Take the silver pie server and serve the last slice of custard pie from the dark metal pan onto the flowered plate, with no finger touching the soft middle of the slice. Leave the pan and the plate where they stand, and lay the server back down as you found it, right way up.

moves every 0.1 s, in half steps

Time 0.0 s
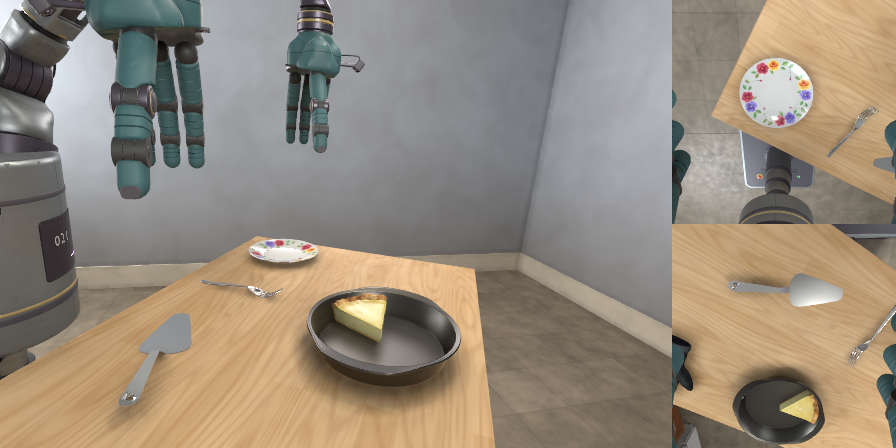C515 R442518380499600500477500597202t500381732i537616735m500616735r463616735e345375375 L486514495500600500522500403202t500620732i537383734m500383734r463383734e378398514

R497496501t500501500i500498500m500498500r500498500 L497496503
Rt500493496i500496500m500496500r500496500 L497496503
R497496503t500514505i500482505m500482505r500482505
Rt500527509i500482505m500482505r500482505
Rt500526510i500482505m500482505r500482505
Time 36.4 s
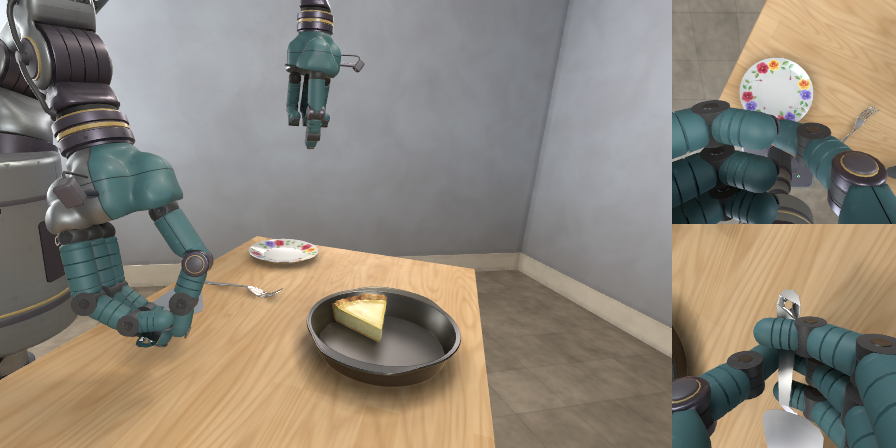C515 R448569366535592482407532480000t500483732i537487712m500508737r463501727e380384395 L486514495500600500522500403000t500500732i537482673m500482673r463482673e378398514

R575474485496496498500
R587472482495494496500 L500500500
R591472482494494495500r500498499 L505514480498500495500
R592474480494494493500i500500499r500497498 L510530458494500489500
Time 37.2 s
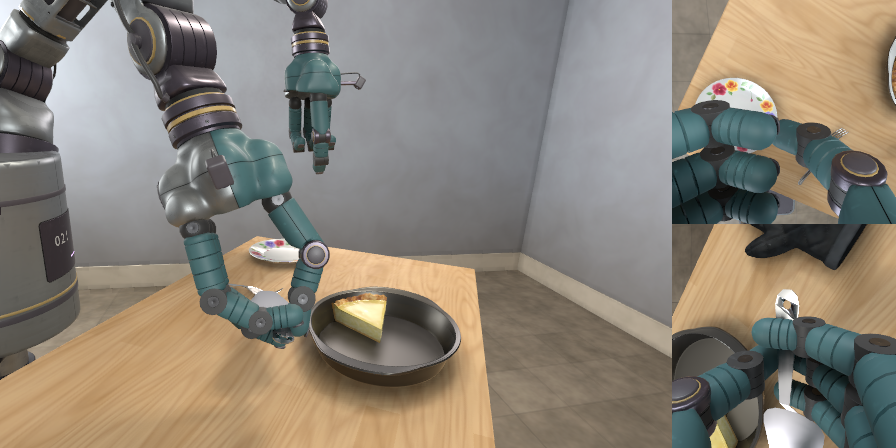C515 R486562357540589479410533471000t500483732i537486712m500508737r463501727e393392403 L492527479512599494523492403000t500500732i537482673m500482673r463482673e379399510

R592484480494494493500 L520554430491500481500
R591484482495492491500 L519554429491500481500
R590486479495492491500e541540481 L517554429489498480500
R590488479495494491500e543544482 L518556427489498480500
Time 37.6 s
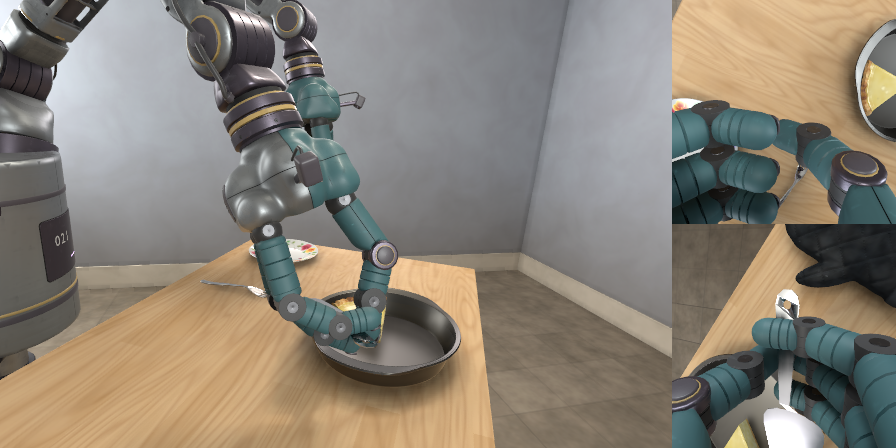C515 R509560352544587478413535465000t500483732i537486712m500508737r463501727e402399403 L498541462526596488522482404000t500500732i537482673m500482673r463482673e382401504

R590492479495494491500e543546482 L519554429489500480500
R589496483495494491500e543550482 L519556429490500482500
R585498481495494491500e544554480 L520554430490498482500
R581500482497494492500e541554481 L520554432491498481500
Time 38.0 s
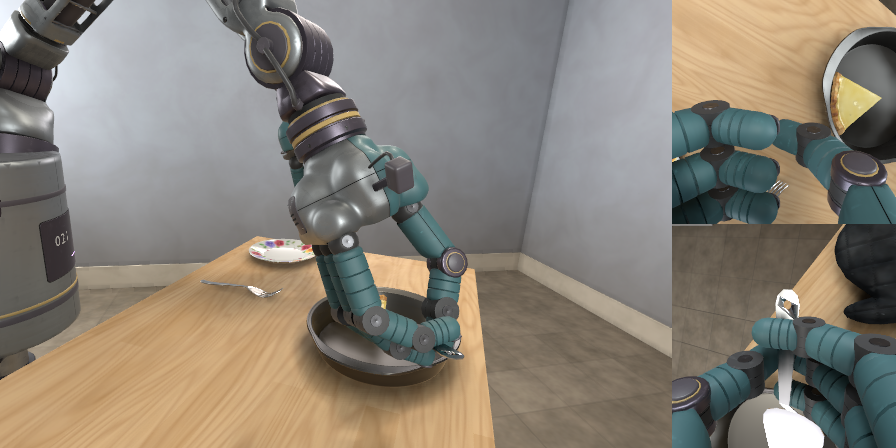C515 R529560347547585478416536460000t500483732i537486712m500508737r463501727e410409401 L504554446537591482520474406000t500500732i537482673m500482673r463482673e386407496

R568500485497494492500e537548482 L516546441492500483500
R551500490497496492500e527540484 L511534452493500486500
R526496496e515524487 L503516475
Re509514491 L496504494497500497500
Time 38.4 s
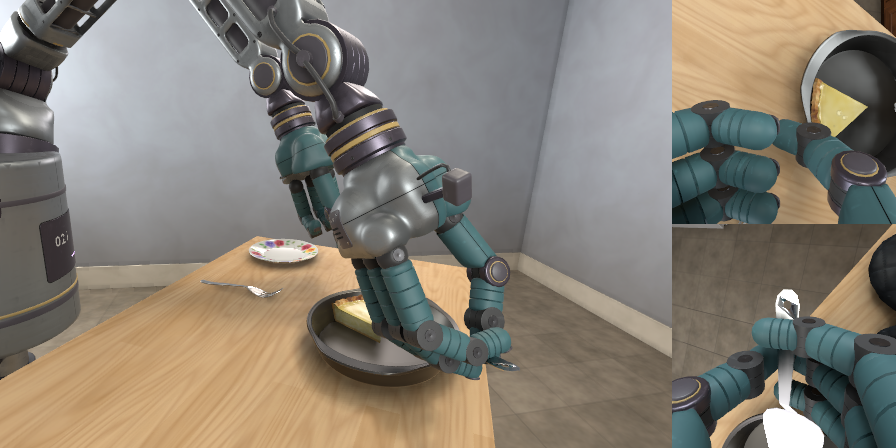C515 R539561345550584478417537458000t500483732i537486712m500508737r463501727e416416399 L506561438544588480518469407000t500500732i537482673m500482673r463482673e389412489

hold
hold
hold
hold
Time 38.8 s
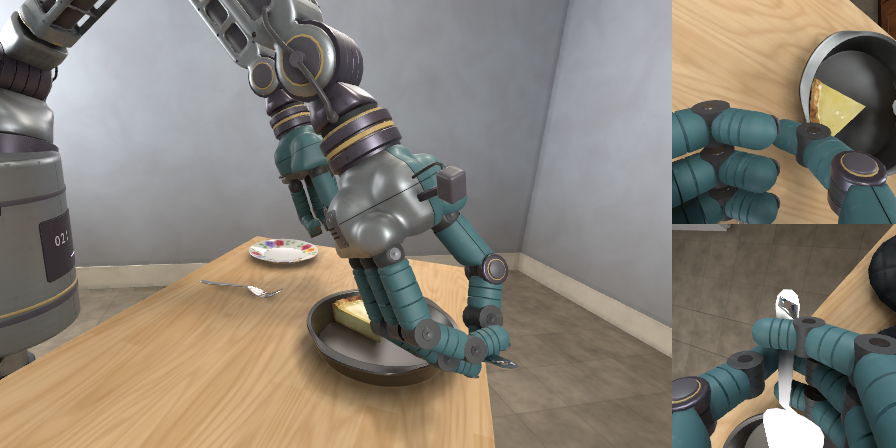C515 R539561345551583477418538458000t500483732i537486712m500508737r463501727e415415398 L506560438544587479518468407000t500500732i537482673m500482673r463482673e389412490

L497496501
R499494502
hold
hold
